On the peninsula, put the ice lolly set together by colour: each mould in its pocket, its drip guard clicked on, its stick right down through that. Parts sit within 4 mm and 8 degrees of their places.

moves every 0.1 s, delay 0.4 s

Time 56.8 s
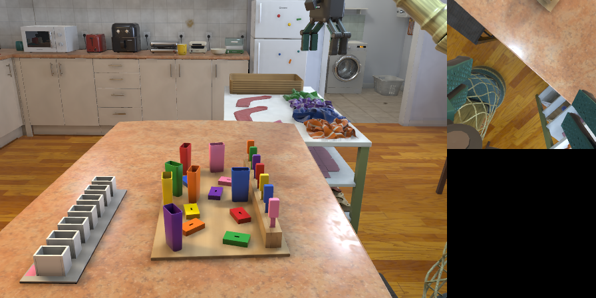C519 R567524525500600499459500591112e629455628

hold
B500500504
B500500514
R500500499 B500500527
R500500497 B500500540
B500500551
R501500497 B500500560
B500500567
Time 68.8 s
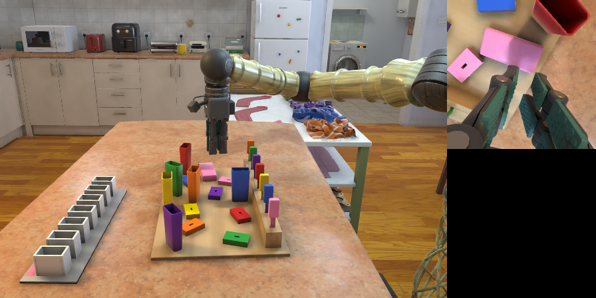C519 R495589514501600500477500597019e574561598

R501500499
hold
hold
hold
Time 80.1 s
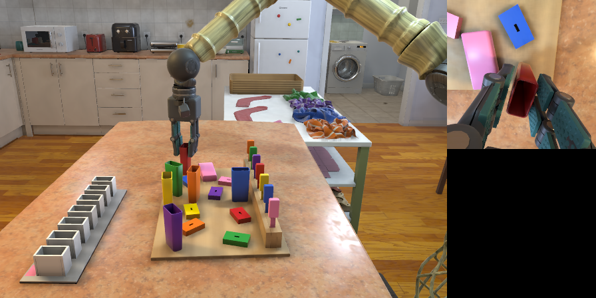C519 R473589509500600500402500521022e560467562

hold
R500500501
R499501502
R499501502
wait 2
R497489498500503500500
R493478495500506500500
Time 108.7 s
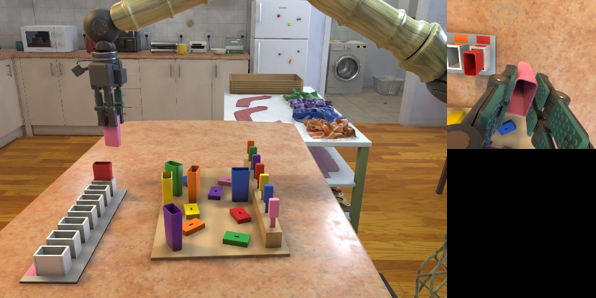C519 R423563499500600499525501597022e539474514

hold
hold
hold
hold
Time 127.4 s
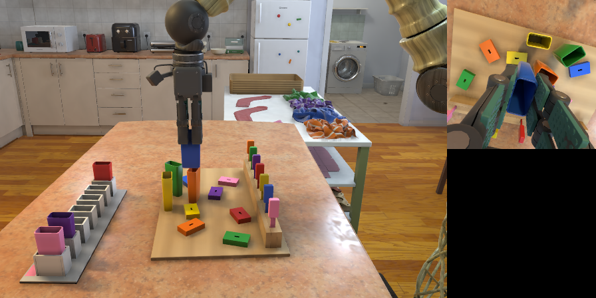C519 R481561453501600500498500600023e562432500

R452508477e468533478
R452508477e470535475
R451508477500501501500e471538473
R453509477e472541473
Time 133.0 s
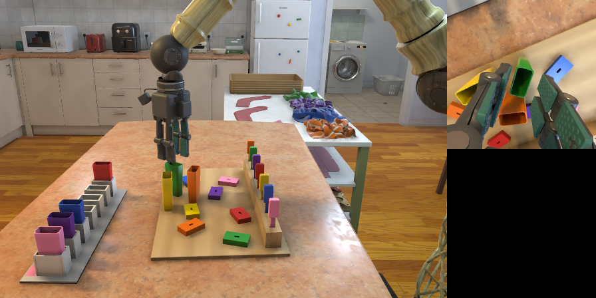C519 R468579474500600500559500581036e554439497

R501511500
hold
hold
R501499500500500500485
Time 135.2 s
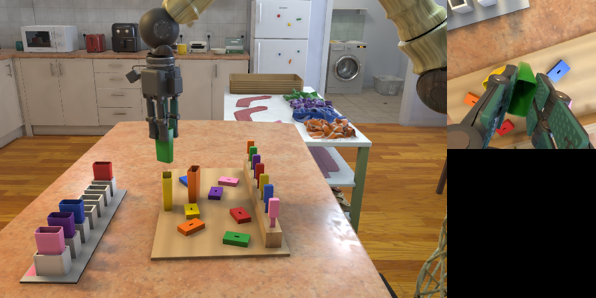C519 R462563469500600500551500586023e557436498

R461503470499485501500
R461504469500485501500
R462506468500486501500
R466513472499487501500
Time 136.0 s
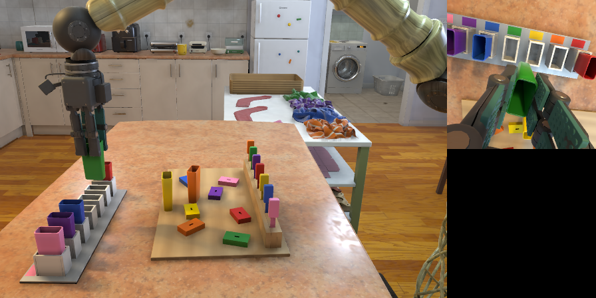C519 R428565442501600500509500600023e534460483

R501503499
hold
hold
R505503499
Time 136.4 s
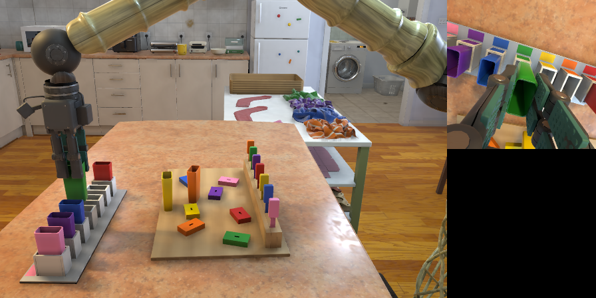C519 R421575437501600500500500600023e526472477

R508506499499500501500
R506507500
R503509501500500500500
R501517500
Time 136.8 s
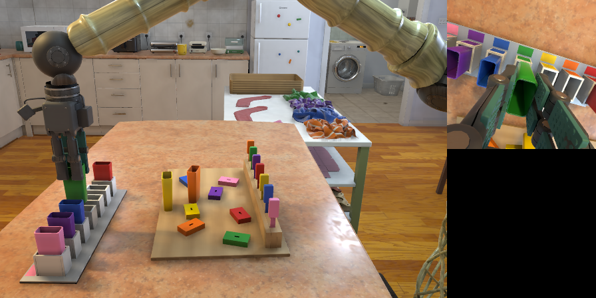C519 R421575437500600500501500600023e526473477

R500523499e493512501
R501524499
R501520500
R501512500
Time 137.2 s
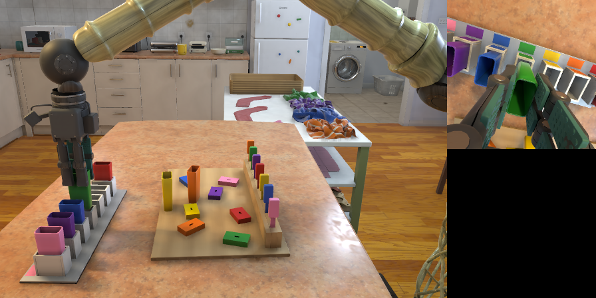C519 R423579437499600499501501600023e526472478

hold
hold
R501499500500500500508
hold
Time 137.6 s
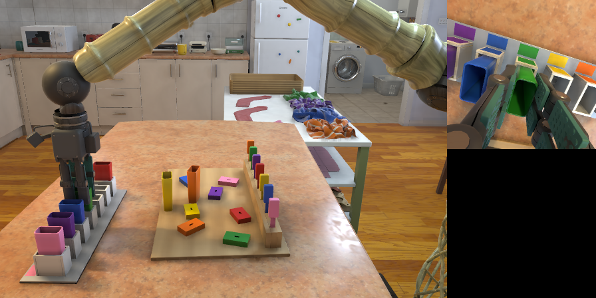C519 R423590437500600499501501600023e524477478

hold
hold
R501497499
R500487499
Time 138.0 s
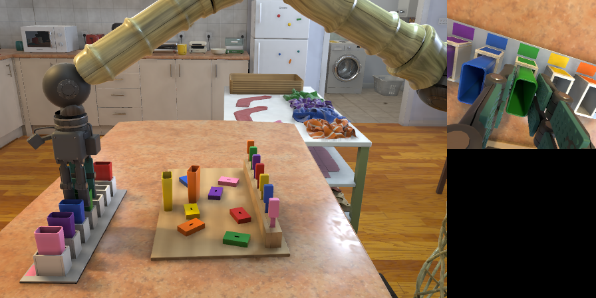C519 R423590437500600499501501600031e523477477

R501473500
R503461501500502500500
R506458501500504500505
R511473504500510500500
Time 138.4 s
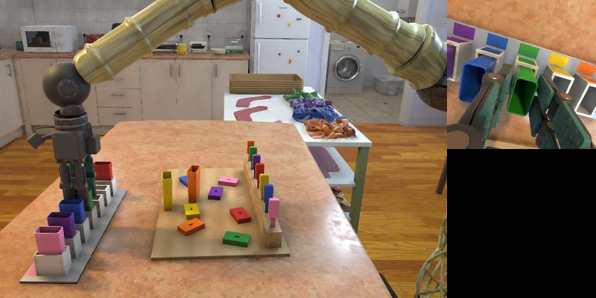C519 R423589437500600499501501600031e523477477

R516492507500515500500
R518502508500517500500
R519503508500518499500
R520502508500518499500e510486501
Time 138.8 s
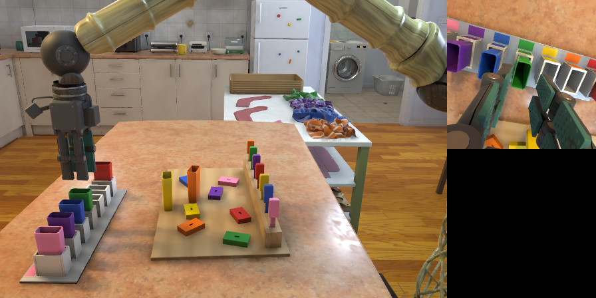C519 R425573438499600499506501600036e528470479

R520501508501517500500e511486500
R519502508501517500500
R519502508500518500500
R519502507500518499500
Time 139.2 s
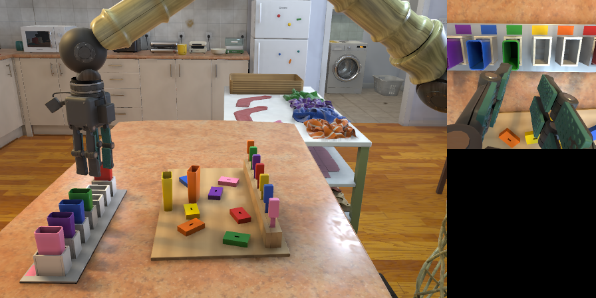C519 R433574441500600499532501595036e533462479

R519502507500517499500
R519502508500517500500
R519502508500517500500
R519501508501518499500
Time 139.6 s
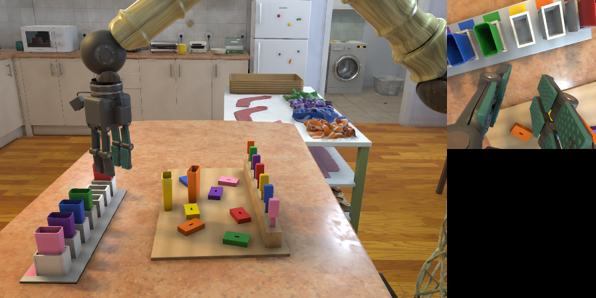C519 R441575445499600499556501583036e538455479

R519502508501518499500
R519502507500517500500
R519502508500517500500
R519501508500517500500e510490494
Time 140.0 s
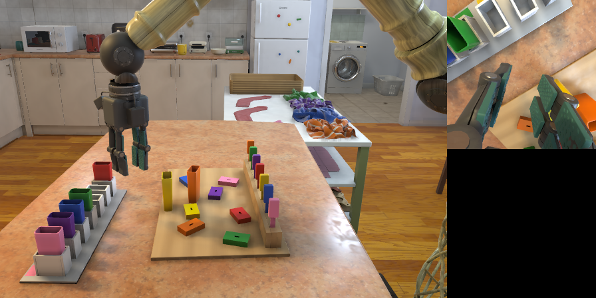C519 R449576449500600499576501565036e543449476

R519502507500517500500e510491494
R518502507501517500500e510492491
R517502507501516500500e509493491
R514501505500513499500e507494492
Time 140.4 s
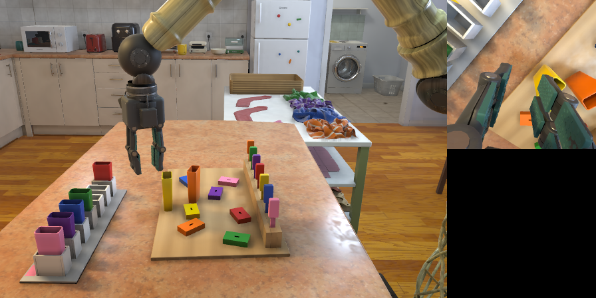C519 R457578453500600499591500542036e549444472

R510501504500509499500e505497494
R505501502500505500500
hold
hold
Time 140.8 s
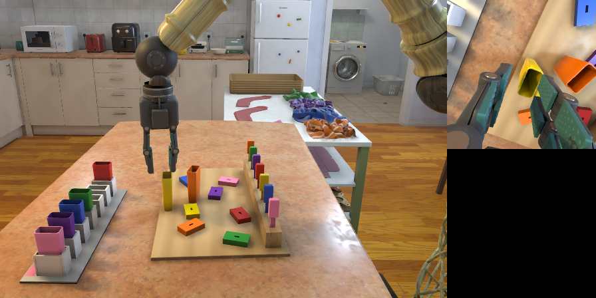C519 R465579456500600500598500518036e553440469

R501510500
R501520499500499500500
R500523499
R500520500
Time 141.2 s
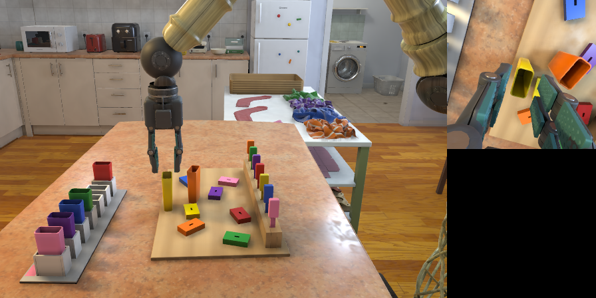C519 R466579456500600500599500511036e555439468

R501512500
hold
hold
R501499500500500500485
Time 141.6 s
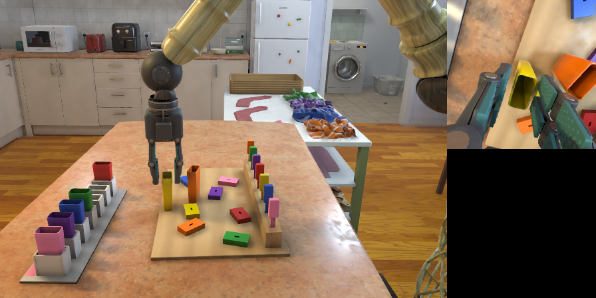C519 R466587456500600500599500512036e551443467

hold
hold
hold
hold
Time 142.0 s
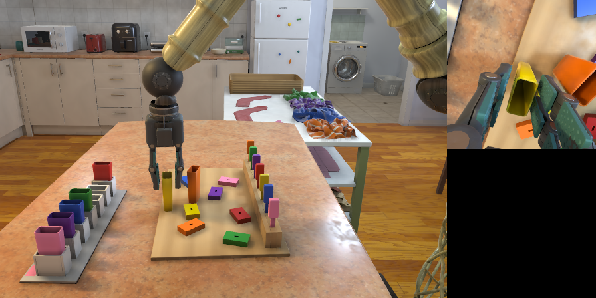C519 R467589456500600500599500512036e550444467

hold
R499486499500499500500
R496474499500497500500
R491472498500491500500
R485479498500485500500
R481488497500482500500
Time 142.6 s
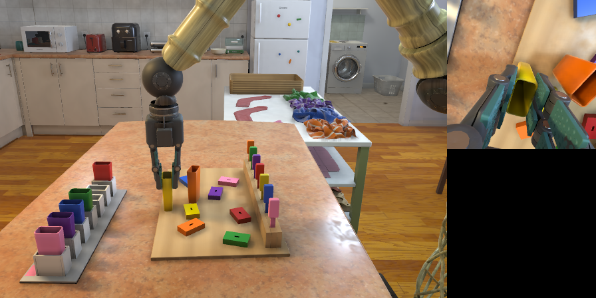C519 R467589456500600499599500512023e550444467

R480495497500482500500e489508516
R480496497500482500500
R481495497500482500500
R481496497500482500500
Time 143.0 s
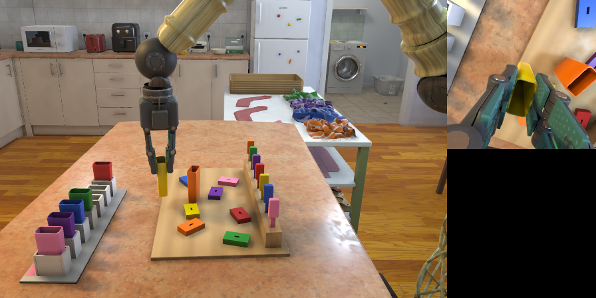C519 R463578456500600499597500525023e552441470

R481496497500482500500
R481496497500482501500
R481495497500482501500
R482495497500482500500
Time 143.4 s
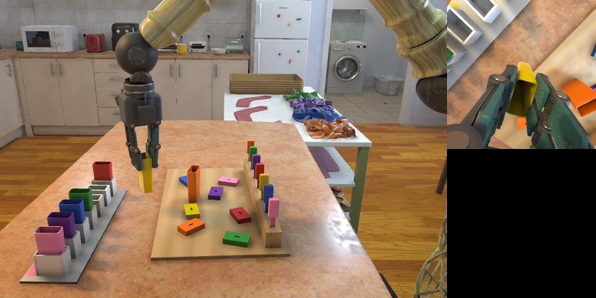C519 R453576455500600500586500551023e547445476

R481496497500482500500
R481497497499482500500
R481496497500483501500
R481495497500483501500
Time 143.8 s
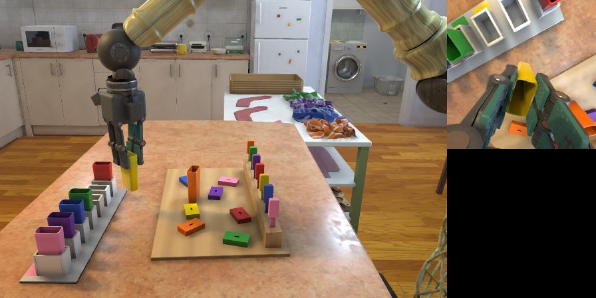C519 R445575453500600500568500573023e542450481

R481495496500482500500e488516510
R481495497500482500500
R481497498500482500500
R482496497500482501500
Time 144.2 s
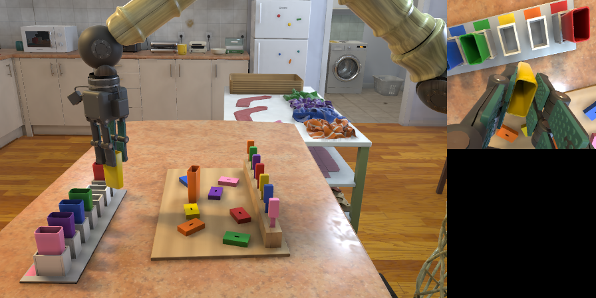C519 R436573452500600500546500589023e537457484

R483498496500484501500
R489506497499489500500
R494515499500493500500
R497511500
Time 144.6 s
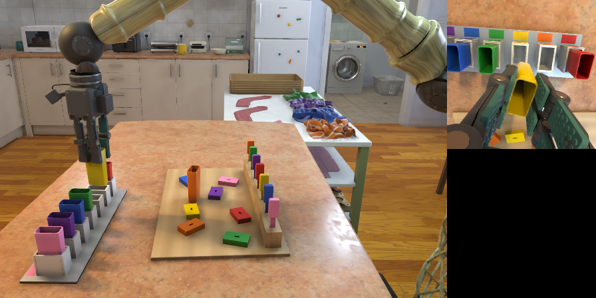C519 R427571451501600500520500598023e531464487

hold
hold
hold
hold
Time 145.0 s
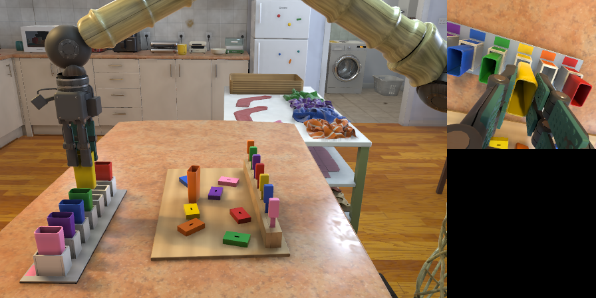C519 R421574450500600500501500600023e527471487

hold
R504504500
R508507500499499501500
R507508500
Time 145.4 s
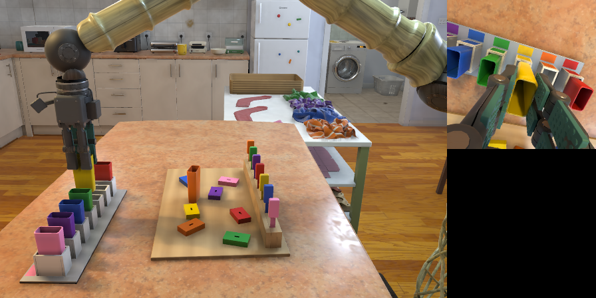C519 R421575450500600500501500600023e527471487

R503509500500500500500
R501517499
R500523499
R500524500
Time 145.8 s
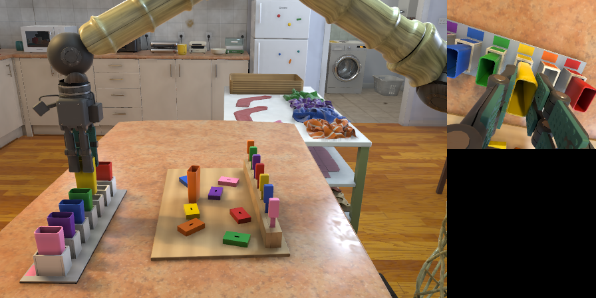C519 R423577450500600499500501600023e527470487

R501520500
R501511500
R501502499
hold
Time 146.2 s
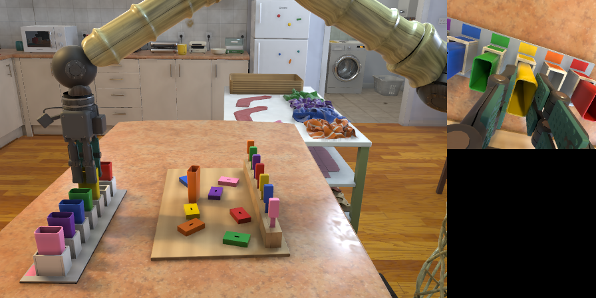C519 R423584450500600499500501600023e525473487

hold
R500500500500500500508
hold
hold
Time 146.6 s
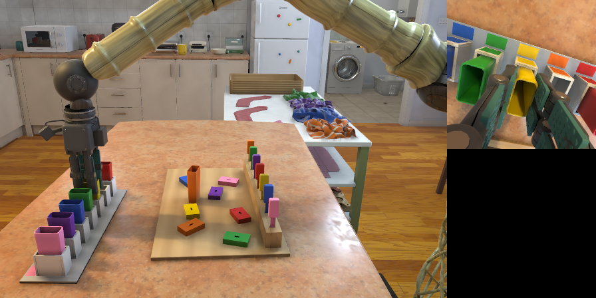C519 R423590450500600499500501600023e524476486

hold
R501497499
R501485499
R501472500e507488506
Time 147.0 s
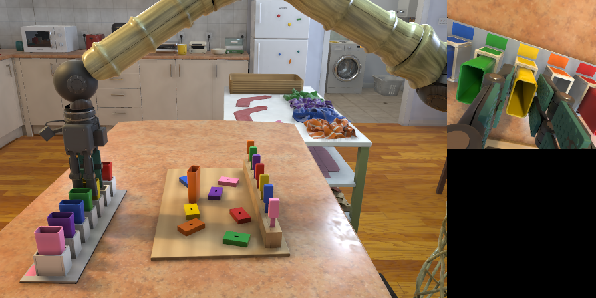C519 R423590450500600499500501600031e524476486

R504460501500498500500
R509458502500495500505
R517474503500489500500
R525494506500484500500
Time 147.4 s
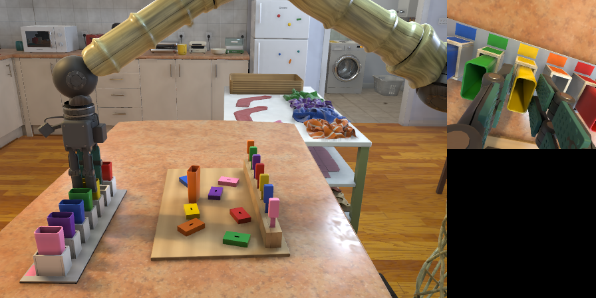C519 R423586450500600499500501600031e525475486

R527503508500482500500
R527503508500482499500
R528502507501482499500
R528502506500482500500e510491524
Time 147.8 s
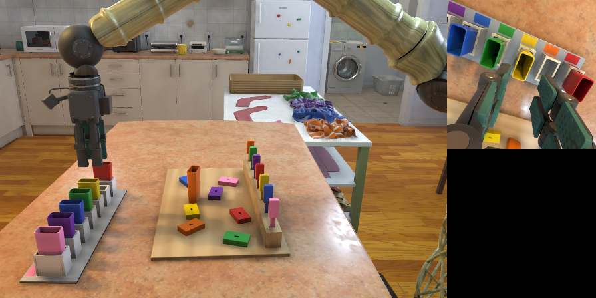C519 R428573452499600499488501599036e530466491

R528502506500482500500e510492526
R528502508500482499500
R527502507500482499500
R527503506500482500500
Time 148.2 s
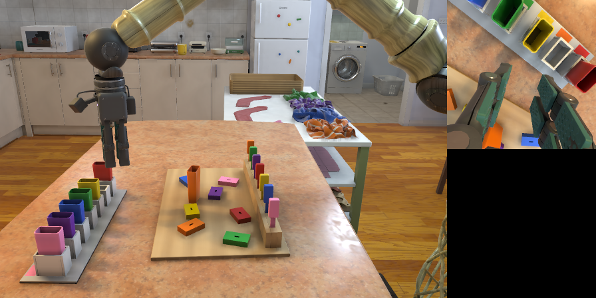C519 R439574455500600499464500593036e535459501

R528502506500482500500
R528502507500482499500
R528503508501482499500e510498523
R527503507501482500500
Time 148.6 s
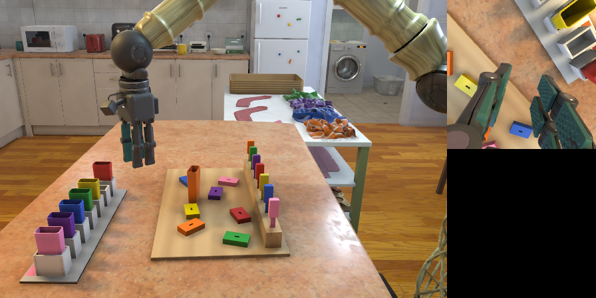C519 R452576459500600499437500578036e540456512

R527502506500482500500
R528502506500482499500
R527502507500482499500
R525502507500484500500
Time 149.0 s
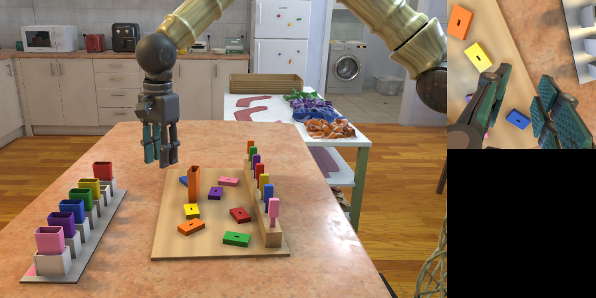C519 R464577462500600500418500557036e545454522

R520502505500487500500e508502517
R515501503500490499500e505504513
R508500501e502502507
hold
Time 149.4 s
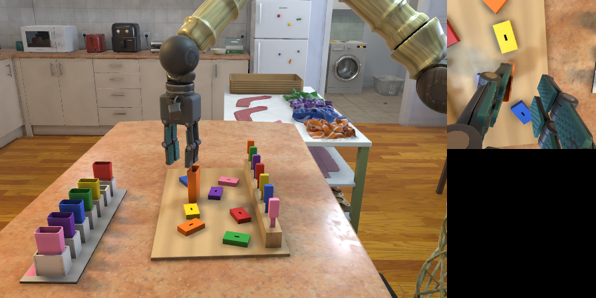C519 R476578465500600499405500532036e550453531

hold
hold
R501510500501500500500
R501520500
